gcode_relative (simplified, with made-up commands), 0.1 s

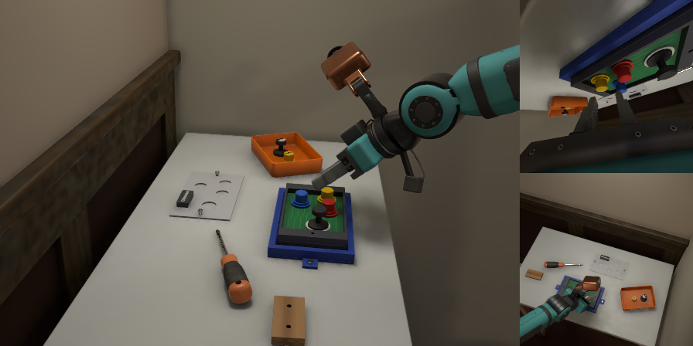R 717 -91 70, 71 -9 -70, 13 99 0, 33. Camera 498 747 470, 34 -84 -42, -92 -39 3

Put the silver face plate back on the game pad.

G91 G1 X20.1 Y5.8 Z-0.1 A0.0 B0.1 C2.1 S32.6
